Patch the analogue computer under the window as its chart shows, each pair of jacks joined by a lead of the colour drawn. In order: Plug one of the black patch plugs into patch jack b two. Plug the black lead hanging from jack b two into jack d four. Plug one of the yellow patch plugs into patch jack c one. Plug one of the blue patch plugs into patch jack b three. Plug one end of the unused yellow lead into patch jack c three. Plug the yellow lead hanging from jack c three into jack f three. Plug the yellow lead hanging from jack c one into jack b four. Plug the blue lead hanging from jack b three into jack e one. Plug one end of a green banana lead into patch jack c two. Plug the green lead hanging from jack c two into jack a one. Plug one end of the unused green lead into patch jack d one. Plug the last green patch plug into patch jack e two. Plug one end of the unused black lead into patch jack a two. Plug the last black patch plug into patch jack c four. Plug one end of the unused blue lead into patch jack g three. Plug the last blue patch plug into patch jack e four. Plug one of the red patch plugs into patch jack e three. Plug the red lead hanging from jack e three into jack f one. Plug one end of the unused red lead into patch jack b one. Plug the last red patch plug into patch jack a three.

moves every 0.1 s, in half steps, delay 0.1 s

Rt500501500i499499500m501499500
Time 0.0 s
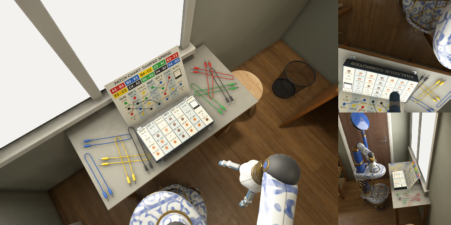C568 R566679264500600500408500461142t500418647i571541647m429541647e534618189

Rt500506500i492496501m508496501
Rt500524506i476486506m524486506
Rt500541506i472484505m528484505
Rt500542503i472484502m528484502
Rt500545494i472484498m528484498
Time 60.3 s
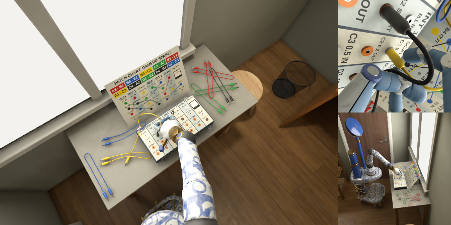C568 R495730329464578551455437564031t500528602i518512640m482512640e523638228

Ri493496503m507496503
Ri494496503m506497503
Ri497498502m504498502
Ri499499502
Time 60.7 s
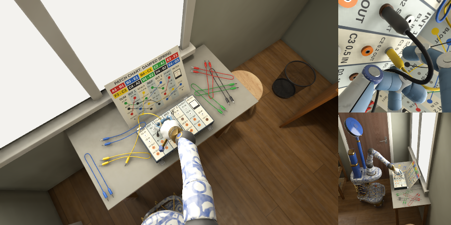C568 R495729329464578551455437564028t500528602i516510644m483510644e523638228

Rm501499501
hold
R502498499
R508484490
R514462478
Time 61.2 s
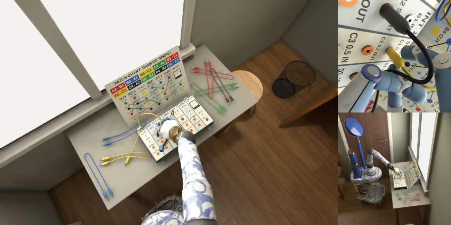C568 R496729329464578551455437564026t500528602i515509646m485509647e523637228

R518430472
R519404474498500501500
R512382483488508508500
R499372494476518515500
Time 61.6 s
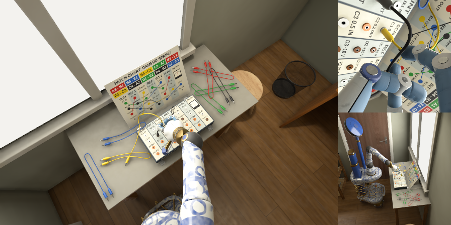C568 R500708323463579550459438567026t500528602i515509646m485509647e518633215

R469386499460532523500
R436418500443544530500
R408484504434552530500
R390542504431556527500
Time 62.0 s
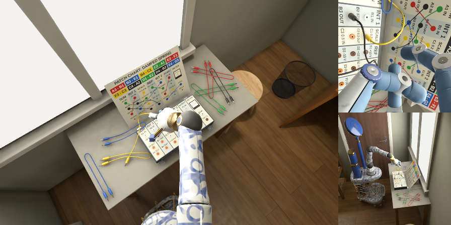C568 R490691322460585533488459591026t500528602i515509646m485509647e517634218

R383570502431558522500
R385576499431558518500
R385578499431560513500
R386578501429560508500
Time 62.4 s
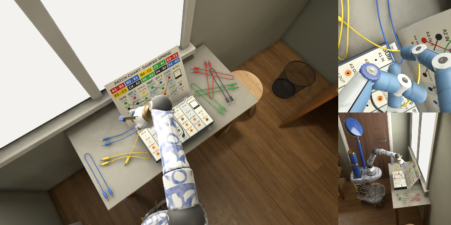C568 R465706321455589504533512594026t500528602i515509646m485509647e514641237

R386576501429556503500
R391578501432554500500
R408580500446544496500
R427580498461530496500
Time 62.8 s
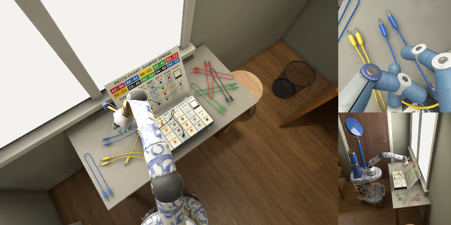C568 R438726320451584475567554550026t500528602i515509646m485509647e499662261

R454564495481516497500
R477544493496506500500
R491520495
R497506499
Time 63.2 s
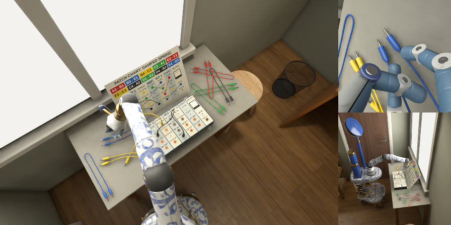C568 R431736319450582471571557540026t500528602i515509646m485509647e495667264

hold
hold
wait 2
R490504493500496500500
R481508487500492500500
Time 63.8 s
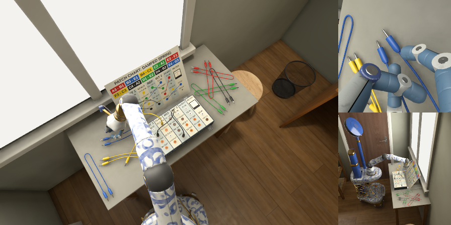C568 R431736319450582472571557541026t500528602i515509646m485509647e495668264

R475512483500488500500
R475514483500488500500
R482522490500488500500
R491528495500490500500
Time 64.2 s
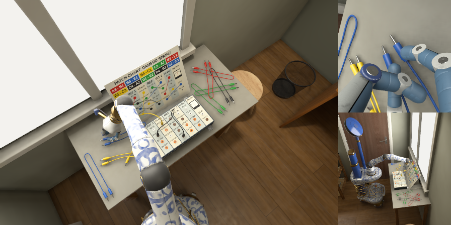C568 R426739315452582468568557546026t500528602i515509646m485509647e492669265

R497530497
R499526498
R500518500
Ri501506502m499506502
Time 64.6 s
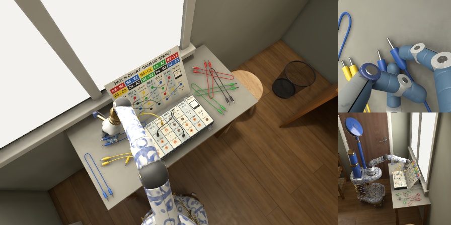C568 R425744315454582466566557549022t500528602i514504645m486504645e491673266

R497512497i502511504m498511504
Ri503516506m497516506
Ri490504502m511505502
Ri477495489m524495489
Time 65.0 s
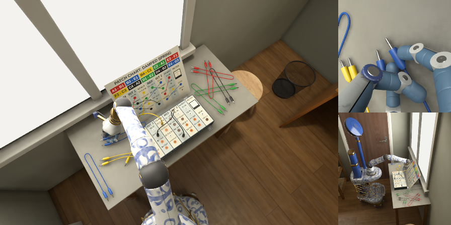C568 R425744315453582466565557549022t500528602i514506646m486506646e491672266

hold
Rm520498488
Ri481501491m519501490
Rm519502491
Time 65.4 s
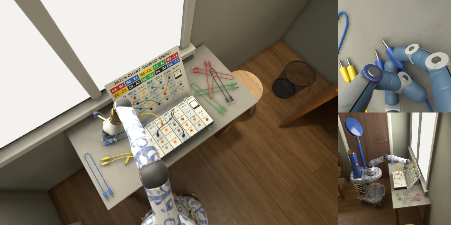C568 R425745315454582466566557549017t500528602i510501644m490500644e491673266

Ri482501492
hold
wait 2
R497486497
R501462497500498500500
